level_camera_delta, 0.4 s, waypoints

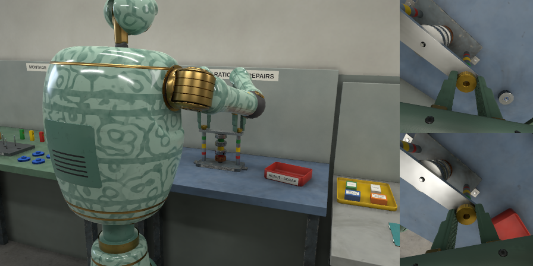R 166 343 1441, 0 100 0, 85 0 52, 28. L 20 345 1495, 1 100 0, -99 1 -13, 28. Base. Camera 1372, 0 25 97, 100 -1 0

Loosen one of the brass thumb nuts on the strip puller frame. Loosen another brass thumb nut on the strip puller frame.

R500501499499558500511 L500501500501558499511 B500500500
